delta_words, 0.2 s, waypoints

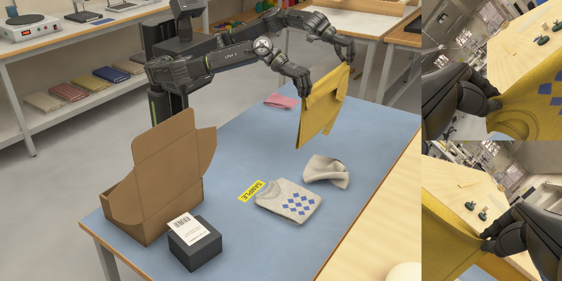R 288 540 1093, 31 91 -27, 70 -41 -59, 0, tips 13 30 105, 23 41 105, 3 44 107, -11 39 102, -23 40 92. L 504 540 1348, 31 91 -26, -70 41 59, 0, tips 13 -31 105, 19 -43 106, 3 -41 106, -10 -38 102, -23 -39 92. Base. Camera 882, -2 55 84, 100 4 0

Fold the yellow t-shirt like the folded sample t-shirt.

R right 0 tipaway 0 open 1t503526489i494490496m502491495r500500500l500500500 L right 0t502478490i496515493m501508495r500500500l500500500 B500500500
